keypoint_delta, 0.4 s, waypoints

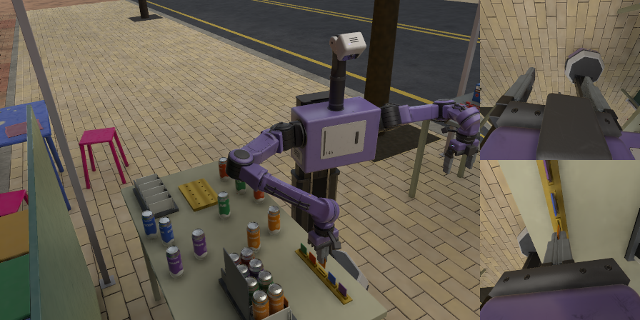R 232 978 999, 1 100 -1, -89 0 -45, 3. L 819 826 1310, 0 100 0, -96 0 -27, 94. Base. Camera 1057, -3 49 87, 100 6 0

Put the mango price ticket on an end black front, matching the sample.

R429405503493501500503501501 L500500500 B500500500
